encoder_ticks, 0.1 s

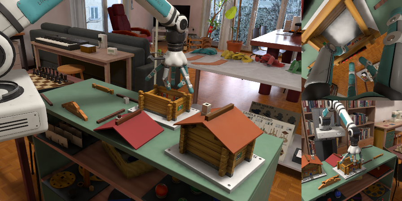R joints -11 48 73 0 58 -7, 706 129 107, 1 -1 -100, 94 33 1, 41, tips 0 -29 147, 111 -36 131, 17 23 146, -17 23 146, -111 -36 131. Torso joints 722. Base. Camera 87 -694 470, 49 78 -39, 85 -52 3
1919,2599,2883,2043,2703,1963,41,0,-29,147,111,-36,131,17,23,146,-17,23,146,-111,-36,131,722,0,0,2048

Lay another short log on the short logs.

1895,2562,2900,2042,2724,1986,38,0,-25,147,113,-36,129,16,22,146,-15,21,146,-113,-36,129,722,0,0,2048
